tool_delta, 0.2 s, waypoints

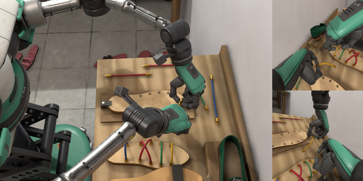R 63 818 393, 0 100 -1, 80 1 60, 7, tips 18 31 106, 18 63 108, 6 43 74, -10 40 66, -21 39 60. L 104 840 481, -28 93 -22, -80 -10 59, 1, tips 18 -34 106, 19 -56 108, 7 -44 64, -10 -43 57, -22 -41 52. Base. Camera 1813, -3 84 54, 100 3 0

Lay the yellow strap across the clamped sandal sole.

R503503500500499503501t500500500i500500500m500500500r500500501l500500500 L494524492502513478499t500497498i500503498m500500500r500500500l501501501 B500500500
